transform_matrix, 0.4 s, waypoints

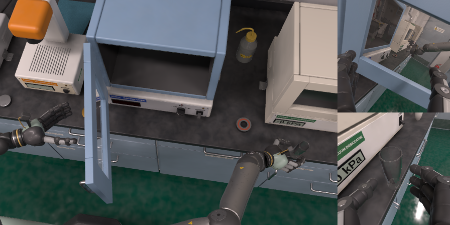R 546 -845 78, 43 -75 -50, -87 -50 1, 58, tips 0 -39 145, 23 37 147, 0 37 147, -23 37 147. L 463 -39 280, 45 -89 -7, -83 -45 32, 126, tips 0 76 145, 23 -74 147, 0 -74 147, -23 -74 147. Camera 93 -435 1378, 39 6 -92, 15 -99 0
right matrix: 0.255 -0.866 0.430 0.546 -0.430 -0.500 -0.752 -0.845 0.866 0.007 -0.500 0.078; gripper: 0.058; thumb: 0.000 -0.039 0.145; index: 0.023 0.037 0.147; middle: 0.000 0.037 0.147; ring: -0.023 0.037 0.147
left matrix: 0.319 -0.834 0.450 0.463 0.081 -0.449 -0.890 -0.039 0.944 0.320 -0.075 0.280; gripper: 0.126; thumb: 0.000 0.076 0.145; index: 0.023 -0.074 0.147; middle: 0.000 -0.074 0.147; ring: -0.023 -0.074 0.147

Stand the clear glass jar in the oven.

right matrix: 0.257 -0.860 0.441 0.560 -0.429 -0.511 -0.745 -0.867 0.866 0.002 -0.500 0.076; gripper: 0.044; thumb: 0.000 -0.032 0.145; index: 0.023 0.029 0.147; middle: 0.000 0.029 0.147; ring: -0.023 0.030 0.147
left matrix: 0.317 -0.835 0.449 0.462 0.083 -0.448 -0.890 -0.039 0.945 0.320 -0.073 0.280
